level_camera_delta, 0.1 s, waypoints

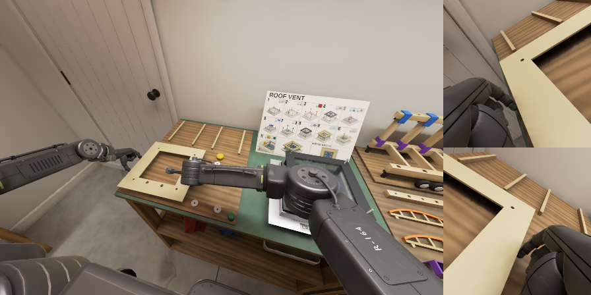R -106 510 370, -22 97 6, 26 0 97, 42, tips 12 2 104, 13 77 105, 5 36 62, -8 34 56, -18 33 50. L -388 510 438, 22 97 -5, -21 0 -98, 42, tips 13 -2 104, 13 -76 105, 6 -37 62, -8 -34 55, -18 -33 50. Base. Camera 543, 0 68 73, 100 0 0

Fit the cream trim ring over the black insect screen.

R494499501500501500501t500500500i500500501m500500500r500500500l500500501 L506499498500500500499t500500500i500500500m500500500r500500499l500500499 B500500500
